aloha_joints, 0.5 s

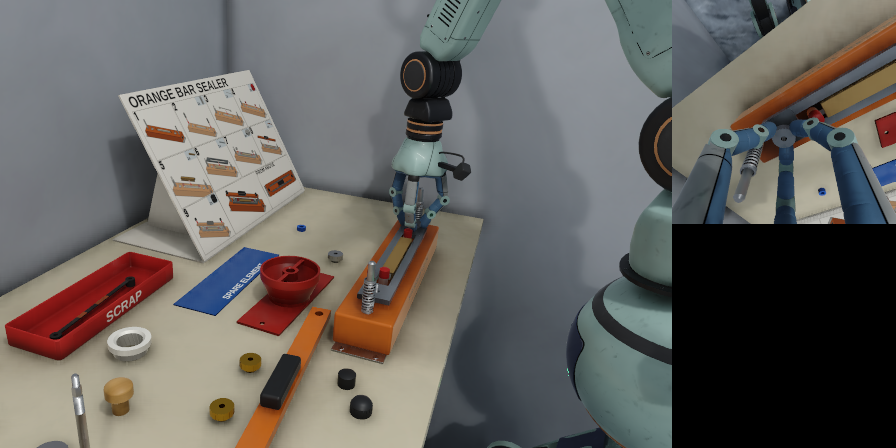R joints 19 20 125 7 26 -62, 342 -124 76, -1 0 -100, 80 60 -1, 19, tips 0 -18 146, 17 6 146, -13 11 146. Torso joints 212. Base. Camera 51 748 437, 42 -82 -38, -88 -48 7
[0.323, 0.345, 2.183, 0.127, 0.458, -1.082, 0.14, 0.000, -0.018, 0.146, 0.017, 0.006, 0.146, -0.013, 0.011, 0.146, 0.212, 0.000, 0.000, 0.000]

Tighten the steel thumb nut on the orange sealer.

[0.322, 0.344, 2.184, 0.128, 0.457, -0.907, 0.03, 0.000, -0.001, 0.138, -0.006, 0.002, 0.135, 0.003, -0.009, 0.133, 0.212, 0.000, 0.000, 0.000]
